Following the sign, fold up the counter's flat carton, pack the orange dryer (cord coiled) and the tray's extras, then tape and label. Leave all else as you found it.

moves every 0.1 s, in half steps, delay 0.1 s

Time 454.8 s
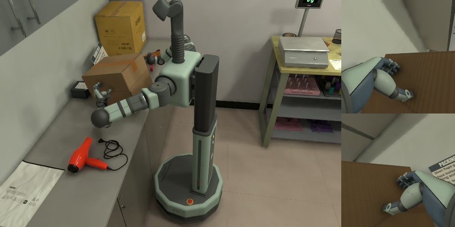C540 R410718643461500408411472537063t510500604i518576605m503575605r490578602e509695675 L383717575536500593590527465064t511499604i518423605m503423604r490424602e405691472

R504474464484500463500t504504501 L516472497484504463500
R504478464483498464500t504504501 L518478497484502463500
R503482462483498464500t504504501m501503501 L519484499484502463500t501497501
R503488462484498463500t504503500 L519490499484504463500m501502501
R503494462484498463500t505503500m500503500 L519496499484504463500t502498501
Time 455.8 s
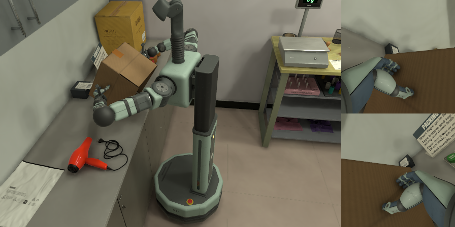C540 R413715635461500408417542536063t514501604i518577605m504576605r490578602e522685676 L384715568537500593584457467061t514496605i518424605m503421605r490424602e414675457

R499532461484500463500 L514530498484504463500t500473497i499514500m500510500
R499532461484500463500 L513532499484502463500t500483498i500507500m500508500
R499536461484500463500t501499500m500499501 L513540499483502464500t500498500i500498500m500501500
R499538461483498464500t500497500m500496501 L513544499483502464500t499509501i500495500m500497500
R497534462483498464500t500496500m500494501 L513536499483502464500t499513502i500494500
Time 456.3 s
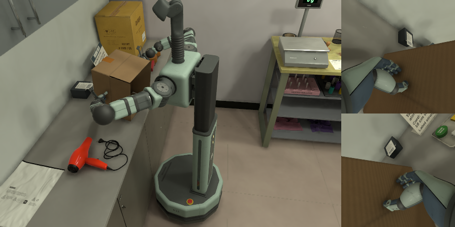C540 R413725631459501409437572529060t515507605i518577605m503583605r490578602e517683676 L384724564538500592565428473033t514477603i517434605m503429605r490424602e414673457

R497520462483498464500t500495500m501493501e458500503 L511522500483502464500t499514502i500493500m500497500
R496500465483498464500t500495500m501493501 L509502501483504464500t499513502i500494500m500498500
R496484465483498464500m501494501 L509486501483504464500t499510501i500496500m500498500
R494476466483500466500m501495501 L509478501483502464500t500508500
R493478464483500466500 L509480501483502464500t500507500i500496500m500498500
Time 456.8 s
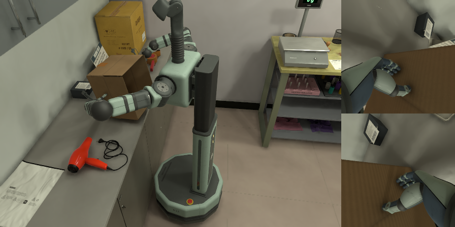C540 R413729627460501409464592517064t513501605i518577605m503577605r490578602e510682676 L383728560539500592537408484049t513489605i517429605m503426605r490424602e412670460

R492482466483498464500t500507500i500496500 L507486501483502464500t500507500
R491486467483498464500t500517500i500491500m500495500 L507490501483504464500
R491492467483500466500t501526498i500486500m500492500 L505494502483504464500
R491498467483500466500t501521499i500492500m500492500 L505496502483504464500
R492504466484498463500t501510500i500499500m500498500 L506498504483504464500
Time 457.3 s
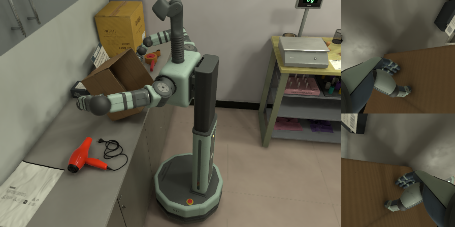C540 R411726624459500409495600502047t513509605i518566605m503573605r490578602e501679675 L381726557539501592505400499052t513489604i517427605m503424605r490424602e411666465

R492510466486498461500t500504500i500505500m500501500 L506504504484504463500i500497500
R491516467486498461500t500499500i500507500m500502500 L503508503484504463500t499507500
R489520468486498462500t500497500i500506500m500503500 L503514503485504465500
R491524467486498462500t500496500i500505500 L502518504485504465500
R491524467486498462500t500495501m500504501 L502520504484504463500
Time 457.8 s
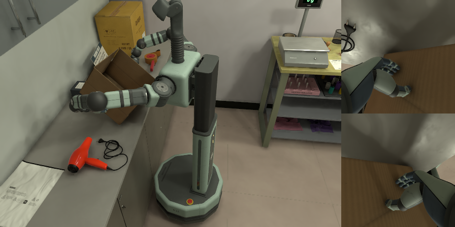C540 R409731620459499409527595487048t512511604i518571606m503572604r490578602e490679673 L379730553540501592473405513052t513489604i517426605m503423605r490424602e406667472

R489528468486498462500t500495501i500503500 L502524504484504463500
R487534469487498464500t500495501 L502530504484504463500
R487538469485498465500i500502500 L502536504484504463500
R487538469484498463500 L500538504484504463500
R487540469484498463500t500496500 L500540504484504463500
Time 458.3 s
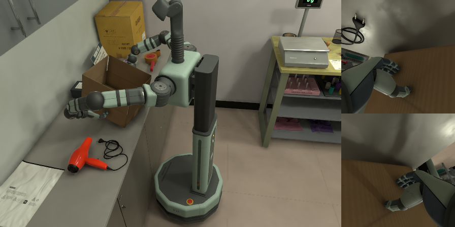C540 R407740617458500409556579474053t512508605i518575606m503572605r490578602e478683668 L377739550541501591444422526053t513490604i517426605m503424605r490424602e400675484

R487544469485498465500 L502544504485504465500
R489544470488498471500 L502544506488504471500
R491538473491498478500 L504540509491504478500
R493528477 L509530511495504487500
R496518480498496496500 L513518514
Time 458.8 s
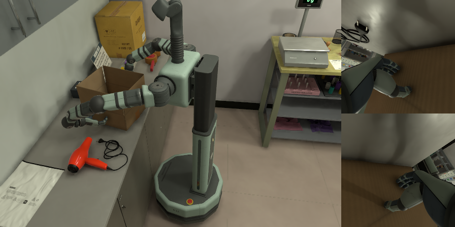C540 R405752614458500409574558466055t511506605i517575605m503571604r490578602e465693659 L374752547541501591426442534055t513493604i517426605m503425605r490424602e398692498

R497510482 L513508516
hold
R496504484
hold
R496500486 L509498516
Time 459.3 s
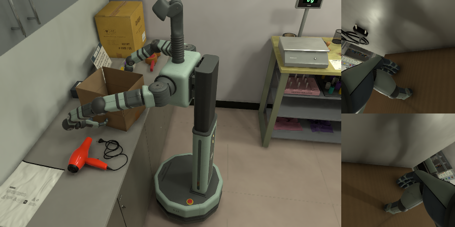C540 R405754613459501409575557467058t509502604i517573605m503572605r490578602e463693657 L374753547541501591426442534057t513495604i517426605m503425605r490424602e398694499

R501498497 L504498505
R509498511 L499498492
R515498524t503501500 L493496477
R517498530t501499500i500501500m500502500 L489496470t500501500
R513498521t501499500 L495496478500500500500t500502500m500499500
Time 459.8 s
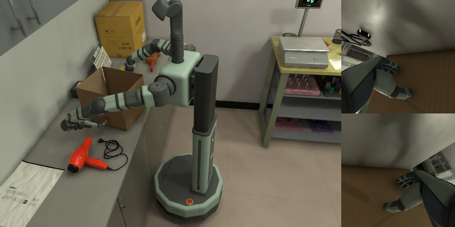C540 R406754617459501409575557467060t512503605i518575606m503576606r490578602e464693658 L373753544543500590426443535060t513496604i517424605m503424605r490424602e398695500

Ri500501500
hold
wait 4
L505496502
hold
hold
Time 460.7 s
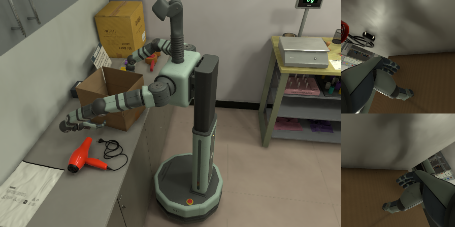C540 R407754618459501409575557467062t513502605i518576606m503577605r490578602e464692659 L372753543543500590426443535062t513498604i517424605m503424605r490424602e398696500

hold
R502494499 L504494498
R502482499e496490495 L504482498e500492504
R502466499e497474497 L504466498e499474503
R504452498e499462498 L504450500e500460500
R504456498e497462497 L506456500e501464502
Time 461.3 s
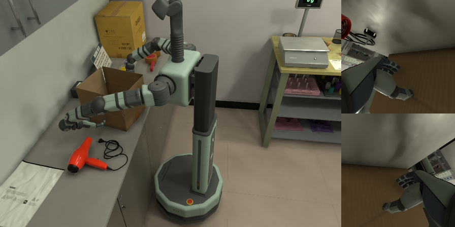C540 R407751618459501409575557467062t513502605i518576606m503577605r490578602e465689659 L372750543543500590426443535062t513498604i517424605m503424605r490424602e398692499

R504462498e496466495 L504462500e500470506
R504466498e493470494 L502466499e501474508
R502466499e495470493 L502464499e501474508
R502466499e496468495 L504464498e500472506
R504464498e496466495 L504462500e502470506
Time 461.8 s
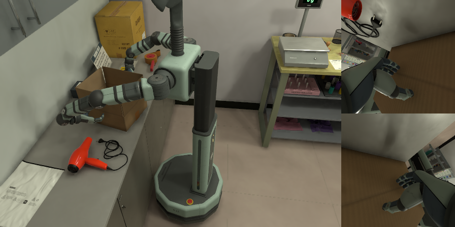C540 R407740618459501409575557467062t513502605i518576606m503577605r490578602e465680659 L372740543543500590426443535062t513498604i517424605m503424605r490424602e398682499

R504460500e496464495 L504460500e502468506
R504460498e495466493 L506460500e500468506
R502466499e493470494 L504466498e501474508
R502480499e492478490 L504478498e503488512
Re491490489
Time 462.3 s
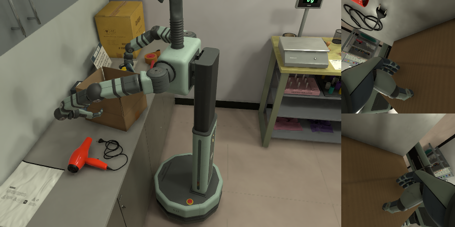C540 R407731618459501409575557467062t513502605i518576606m503577605r490578602e465670659 L372730543543500590426443535062t513498604i517424605m503424605r490424602e398673499

R504498498 L504498500
hold
hold
R504496498 L506494500501500502500
R513490495507498506500 L511480495501502508500
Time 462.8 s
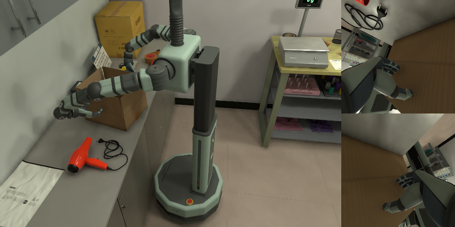C540 R407730618459501409575557467062t513502605i518576606m503577605r490578602e464669659 L372729543543500590426443535062t513498604i517424605m503424605r490424602e398672499

R523482493514494512500 L516464491503508518500
R533474491520492517500 L522446486505512526500
R537470489526490520500 L528438484507514532500
R537470489527486519500 L527436487506516534500
R533472491527484517500 L524440490506518534500
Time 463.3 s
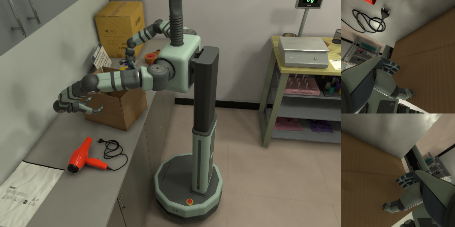C540 R413726617463509407569569479062t513502605i518576606m503577605r490578602e471661664 L376720541549505587439430538062t513498604i517424605m503424605r490424602e398654491

R527476493527484517500 L519446494505518533500
R522476495527484517500 L516450497505518533500
R521476498528482514500 L516452502505520533500
R519476499527482513500 L515454505507520532500
R517478499527482513500 L512458508507520532500
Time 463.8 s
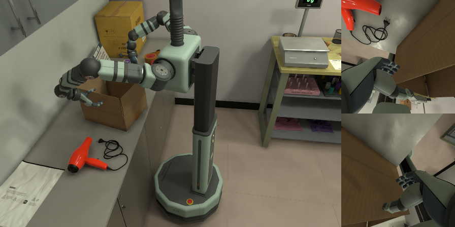C540 R419720615474527407559581507062t513502605i518576606m503577605r490578602e476649667 L381707539559517579470414541062t513498604i517424605m503424605r490424602e404633487

R513480501527480513500 L509464511505522533500
R510482502527478513500 L506466515504522531500
R507482506526478511500 L505470517504522531500
R503482507526478511500 L505472522506522530500
R502482506526478511500 L504476524506522530500
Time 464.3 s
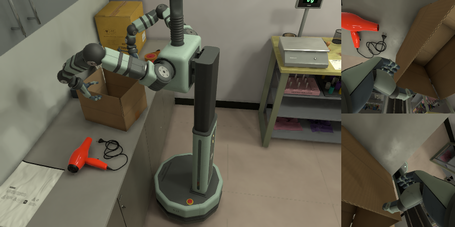C540 R423716616487546412546581536062t513502605i518576606m503577605r490578602e475638663 L383698542566532568503408540062t513498604i517424605m503424605r490424602e411619490

R500484504526478511500 L503478527506524530500
R499484507525476509500 L500482530504524531500
R495484509525476509500e479472470 L497484534504524531500
R492484508525476509500 L497486538505524528500
R490486508525474509500 L497490540505524528500
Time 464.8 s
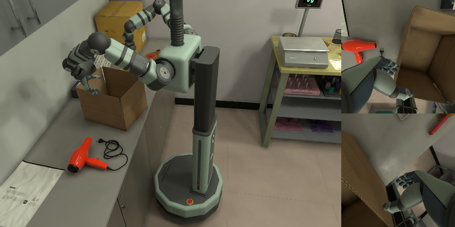C540 R422713619499565424528573562062t513502605i518576606m503577605r490578602e472628657 L382693549568548555536412531062t513498604i517424605m503424605r490424602e416611497

R489486509527474508500 L496492543505524528500
R488484507527476508500 L495494545506524530500
R488484507527476508500 L496496547506524530500
R488484507527474508500 L495500550505524528500
R485482506527474508500 L494500552505524528500
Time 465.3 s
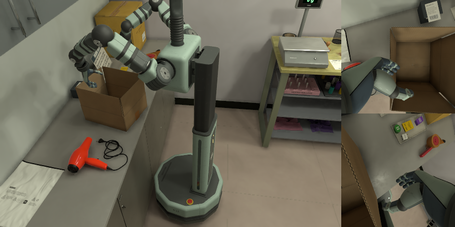C540 R419710621509581442507557582062t513502605i518576606m503577605r490578602e467621647 L380692561565563543563424517062t513498604i517424605m503424605r490424602e419607506

R485482506526474506500 L493504555505524528500
R483482505526474506500 L494504557506522530500
R482482503528476505500 L494506559505522528500
R483480501529476507500 L492506560505522528500
R484480498529476507500 L493508561505522528500
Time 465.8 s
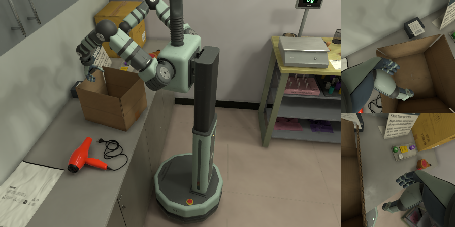C540 R414706624514593467483535592062t513502605i518576606m503577605r490578602e463614636 L378694575555577533582443498062t513498604i517424605m503424605r490424602e421606516

R484478498528476505500 L496508562503522529500
R484476498529476503500 L497508564503522529500
R485476495529478503500e489480433 L496508562503522527500
R487478495526482504500e493484438 L496510554503518523500
R491482493521486504500 L498508542501514519500
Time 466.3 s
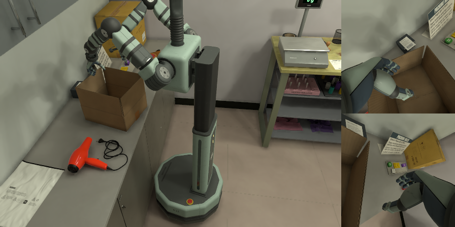C540 R409700624514599498460507591062t513502605i518576606m503577605r490578602e461608619 L375697593538589525592467477062t513498604i517424605m503424605r490424602e424609531

R496490495512492502500 L499502524
R499496498504496500500 L501498508502502504500
hold
hold
hold
